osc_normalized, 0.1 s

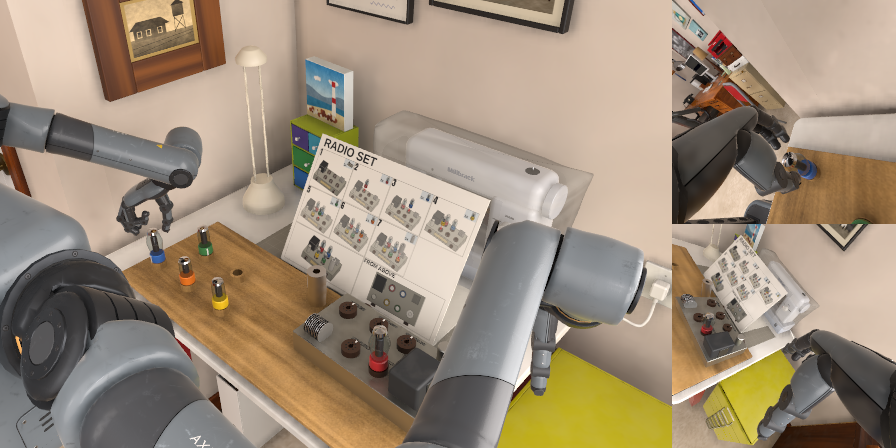R 437 -499 330, 0 0 -100, 96 29 0, 96, tips 17 -13 122, 29 106 123, 6 107 125, -18 107 121. L 544 357 121, 0 0 -100, 54 -84 0, 46, tips 17 -15 123, 26 -78 125, 6 -77 124, -13 -40 67. Camera -138 -598 874, 68 47 -56, 56 -83 -1

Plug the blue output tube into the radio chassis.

[0.000, 0.000, 0.000, 0.000, 0.000, 0.000, -1.00, 0.000, 0.000, 0.000, 0.000, 0.000, 0.000, 0.000, 0.000, 0.000, 0.000, 0.000, 0.000, 0.004, 0.005, -0.088, 0.000, 0.000, 0.000, 0.19, 0.000, -0.013, 0.000, -0.001, 0.014, 0.000, 0.000, 0.021, 0.002, 0.000, 0.000, 0.000]
